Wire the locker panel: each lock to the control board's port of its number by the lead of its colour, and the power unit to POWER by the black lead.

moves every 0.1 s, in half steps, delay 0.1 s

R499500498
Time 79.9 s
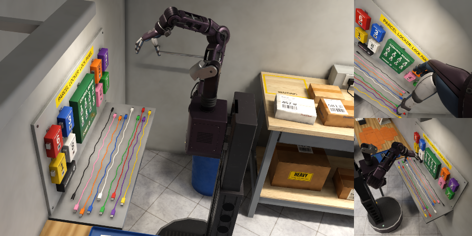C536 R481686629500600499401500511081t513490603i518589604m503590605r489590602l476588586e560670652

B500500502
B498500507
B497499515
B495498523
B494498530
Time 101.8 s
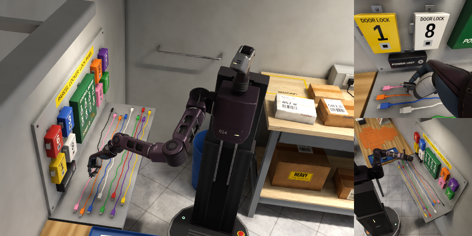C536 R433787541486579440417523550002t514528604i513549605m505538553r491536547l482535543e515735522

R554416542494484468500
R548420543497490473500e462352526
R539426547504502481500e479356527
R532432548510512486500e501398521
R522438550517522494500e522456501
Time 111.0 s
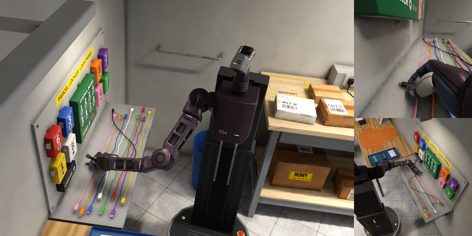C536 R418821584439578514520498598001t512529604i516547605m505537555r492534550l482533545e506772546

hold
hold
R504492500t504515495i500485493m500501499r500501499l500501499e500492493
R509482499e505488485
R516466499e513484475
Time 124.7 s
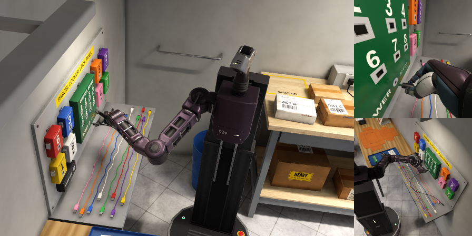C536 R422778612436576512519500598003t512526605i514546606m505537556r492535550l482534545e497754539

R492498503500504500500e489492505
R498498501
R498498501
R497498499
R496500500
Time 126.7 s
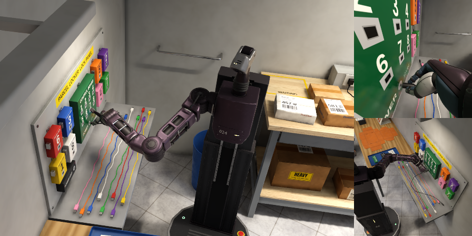C536 R420778612437576514522500598002t511527605i515546606m505538553r492536547l482535543e495752540

hold
R492502498
R492502498500500500500t504517495
R496502498500504500500t504511496i502487495m500499502r500499501l500499501
R498502497501508502500t504501499i500500498m500498506r500498505l500499502
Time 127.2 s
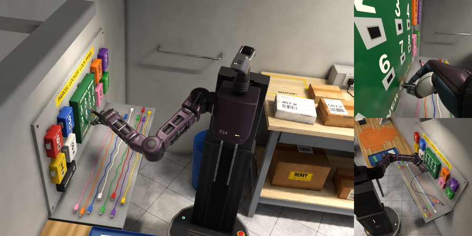C536 R419778612437577515523500597002t508528604i513547606m505538553r492536547l482535543e494752541

R504502495501506502500t504495500i499508499m500500506l501498506
R513502494501504502500t504494501i499509499m500500503r500499506
R525502494501504502500t503494500i500509499m500500502
R529502494499506503500t501497500i500504500m500500502r500499502
R521500496t500499500i500501500r500500501l500500501
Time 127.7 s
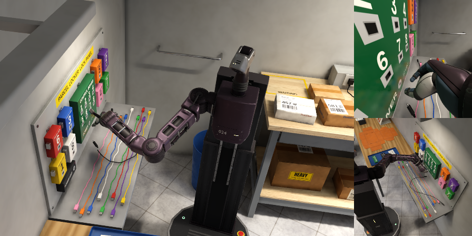C536 R421779611437576518527500596012t513522604i513557605m506537560r492534554l482533549e497754539

R510500496500502500500m500500502
hold
hold
hold
R502508496500498500500
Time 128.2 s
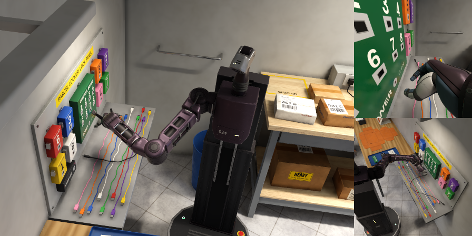C536 R423779610437576519529500596013t513522605i513557605m506537562r492534555l482533550e498754538

R501522490499496498500
R496540479501492497500
R494554471501490497500
R492568460501486497500
R491580456500484496500
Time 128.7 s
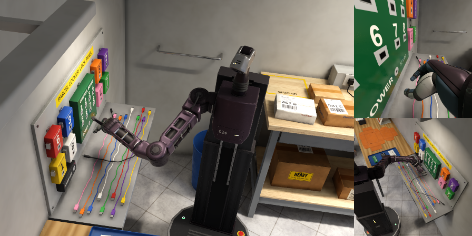C536 R422789605438577516523499597013t513522605i513557605m506537562r492534555l482533550e502760539

R493582459500484496500
R493578466501488497500
R496568474501490497500
R499556484e506520513
R500540493
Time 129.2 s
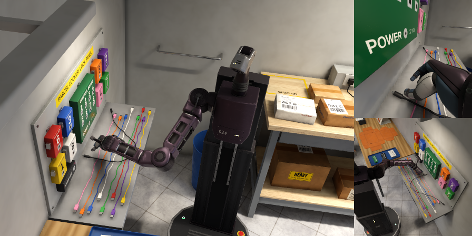C536 R420809596439579509512498599013t513522605i513557605m506537562r492534555l482533550e506769542

R501526497
R503512501500498500500
R503504501
hold
hold
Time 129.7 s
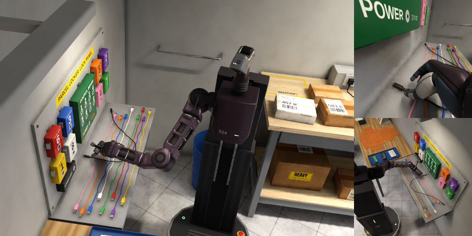C536 R420814596439579508511498599013t513522605i513557605m506537562r492534555l482533550e507770544

hold
R494504501498504501500
R485510502499508503500
R475516501501510502500
R468520501501512502500
R473522503501510502500
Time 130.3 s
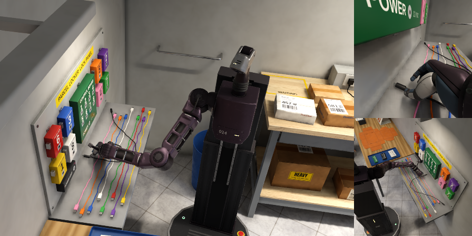C536 R416817596439578512517498599013t513522605i513557605m506537562r492534555l482533550e502772549

R482520502499506503500
R491516501
R496510500
R499506503500500500500
hold
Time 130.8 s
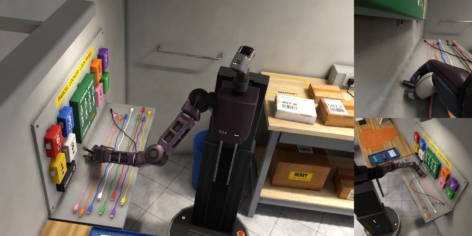C536 R412821596438577515521498598013t513522605i513557605m506537562r492534555l482533550e499773554

hold
Rt499505500i500496500
hold
Rt499505500i500496500
Rt498505499i500496500
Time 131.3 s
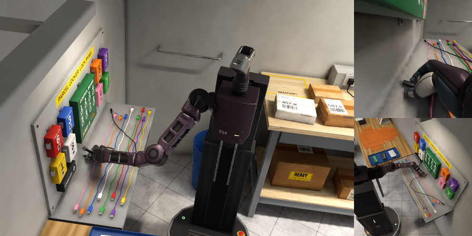C536 R412821597438577515521498598007t514525605i513554605m506537562r492534555l482533550e498773554

Rt498506499i500496500
Rt498505500i500495500
Rt499500500i500499500
Rt499504498i501495498
R502500499t500509496i502490496m500500497r500500498l500500498
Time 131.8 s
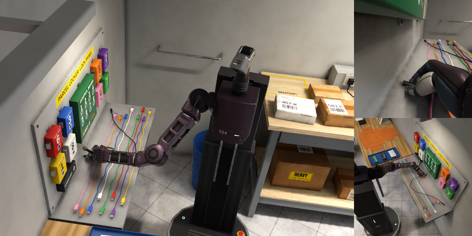C536 R412821597438577515521498598003t514528605i513551605m506537562r492534555l482533550e498773554

Rt500513495i502487495
Rt499509498i501493498r500500497
Rt499504499i500496499m500500497l501500498
Rr500500498
Rm500500497r500500498l500500498
hold
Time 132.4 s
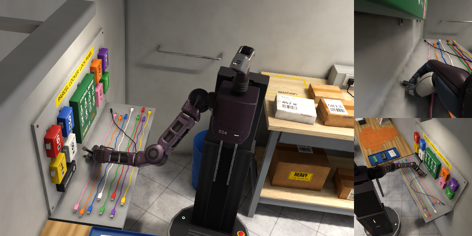C536 R412821596439577515521498598002t514529604i513550605m506537556r492534551l482533546e499773554

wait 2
Rr499501499l500501499
R503498501
R507492500
R513484499
R522472498
R529460498
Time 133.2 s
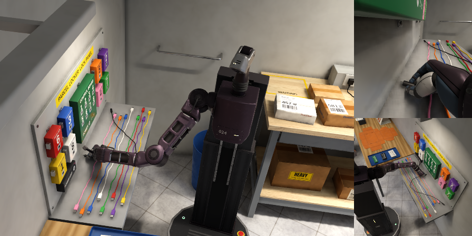C536 R413819596439578515521498598002t513529604i513550605m506537556r491535549l482534545e501773551

R537446503499500503500e526478455
R544436510500498507500e530472450
R549428521497498511500t501505498i501494498e530472453
R549424533496498512500t501507498i501493498m500500499r500501499
R550420542496498509500t501505498i501495498
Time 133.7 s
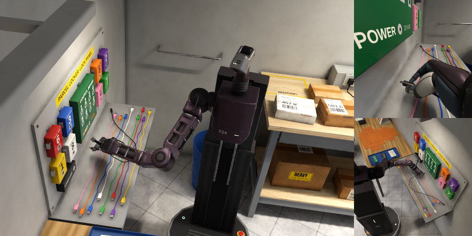C536 R423804599434574512520501598002t514529604i513550605m506537556r491535549l482534545e508766539

R548420548499496506500t500505499
R543420542501492497500t500506498i501494498
R533424534502490492500t500505499i500496499
R512436523503490489500
R492452514504492491500
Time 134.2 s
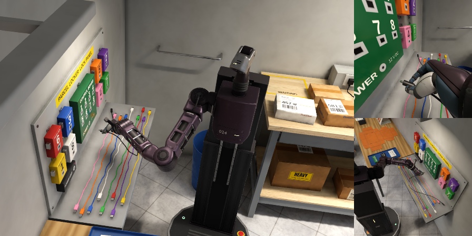C536 R433784609434574507513502599002t514529604i513550605m506537555r491535549l482534545e506759535

R476470508503496493500i501495499r500500501
R468486506502498496500
R469494503
R476498503
R487500501
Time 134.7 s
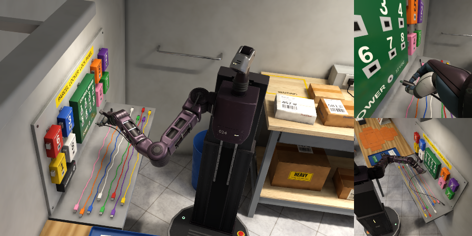C536 R426779610437577507510500599002t514529604i513550605m506537555r491535550l482534545e500756538

Ri500494498m500500501
hold
R503498501
hold
hold
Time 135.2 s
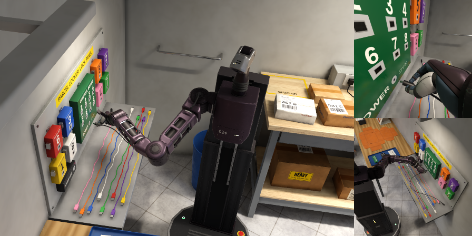C536 R425779611437577507510500599002t514529604i513550605m506537556r491535550l482534545e499756538

R496500500
R489502502
R485502502
R485500502
R488500503
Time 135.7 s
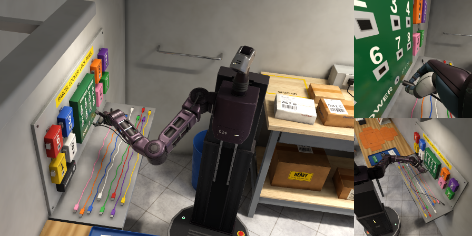C536 R422779611437577507510500599002t514529604i513550605m506537556r491535550l482534545e497756540

R494500501
R497498502
R498498501
R498498501
R497498499
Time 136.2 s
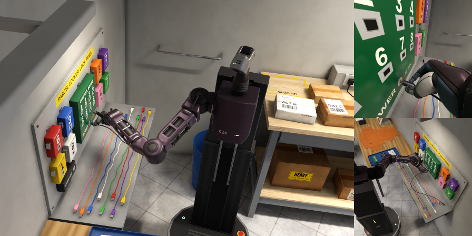C536 R420779611437577507510500599002t514529604i513550605m506537556r491535550l482534545e496756541

R497498499
R498500501t502507498i501493498m500500499r500500499
R498500501t502508498i501492498
Rt503509497i502491497m500500498r500500498l500501499
Rt503511497i502489496r500501498
